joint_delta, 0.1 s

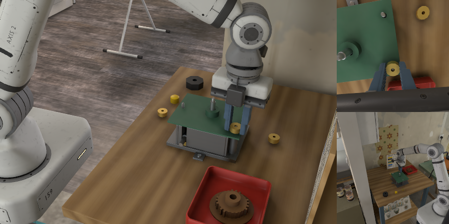R joints -13 22 97 0 61 110, 572 114 943, 0 0 -100, 99 -13 0, 23. Torso joints 385. Base. Camera 641 -534 1412, -27 78 -56, 95 33 0

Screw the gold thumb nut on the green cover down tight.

R500501500501500490477 B500500500
